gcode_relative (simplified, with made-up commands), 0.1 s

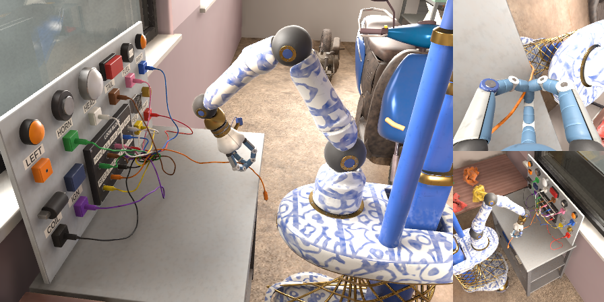R 335 -103 47, -52 -11 -85, -58 77 26, 0, tips 0 -7 133, 5 3 135, -6 4 133. Base. Camera 264 972 742, 11 -85 -51, -99 -13 1

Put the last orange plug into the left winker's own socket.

G91 G1 X0.0 Y0.0 Z0.0 A0.0 B0.0 C0.0 S7.1
